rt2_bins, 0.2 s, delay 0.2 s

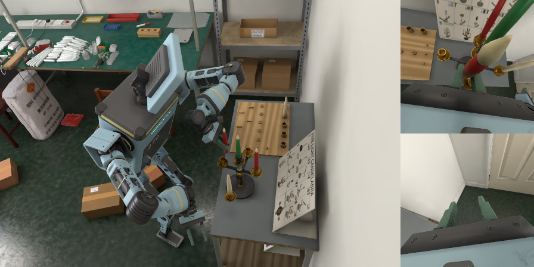R 488 -316 60, 61 -58 -54, -69 -72 -1, 50. L 444 73 271, 63 11 -77, 18 -98 0, 18. Base. Camera 950 -772 1445, -41 54 -73, 86 49 -12

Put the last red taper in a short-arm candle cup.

0 128 128 128 128 128 128 139 128 123 123 128 128 128 226 128 128 128
